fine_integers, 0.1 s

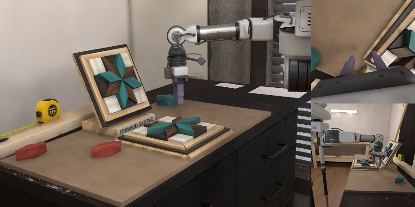R 720 -139 92, -1 0 -100, -72 69 0, 52. Base. Camera -95 1076 460, 58 -77 -25, -80 -59 -4
72044,-13889,9222,12364,-28810,35,5199,0,0,0

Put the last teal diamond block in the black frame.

76134,-17821,9222,12443,-28762,23,5199,0,0,0
